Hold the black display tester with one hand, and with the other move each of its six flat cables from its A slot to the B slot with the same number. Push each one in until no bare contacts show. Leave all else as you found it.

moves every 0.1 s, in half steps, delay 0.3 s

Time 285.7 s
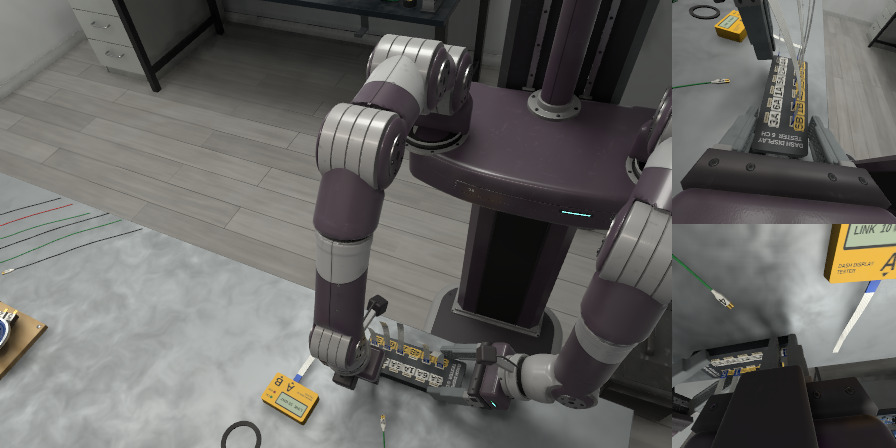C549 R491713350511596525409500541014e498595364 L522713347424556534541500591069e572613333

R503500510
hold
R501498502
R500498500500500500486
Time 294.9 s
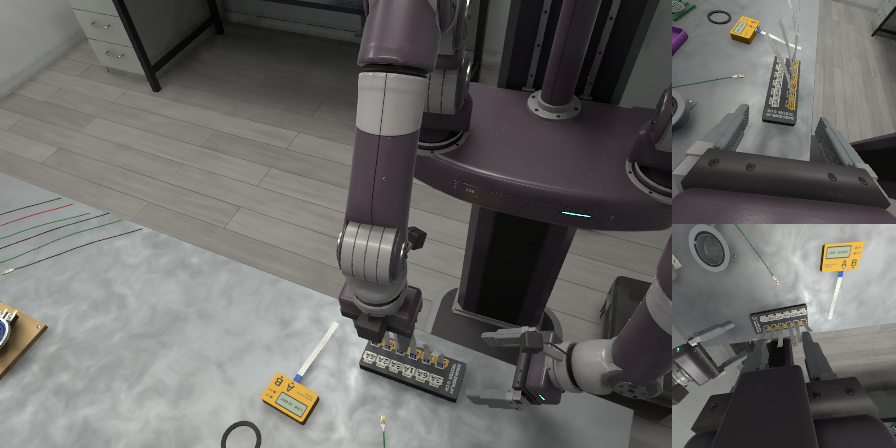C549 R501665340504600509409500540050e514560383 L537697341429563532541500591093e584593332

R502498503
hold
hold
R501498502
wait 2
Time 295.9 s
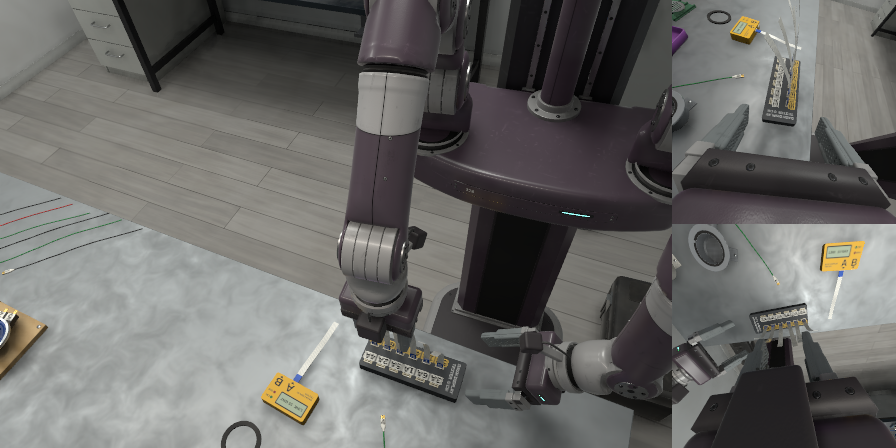C549 R501665340504599509409500540050e514560383 L537697341429563532541500591093e584593332

hold
hold
hold
hold
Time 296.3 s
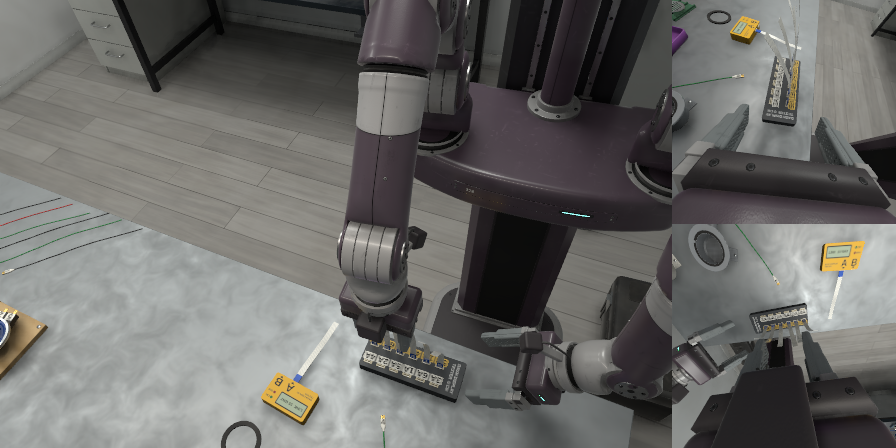C549 R501665340504599509409500540050e514560383 L537697341429563532541500591093e584593332

done
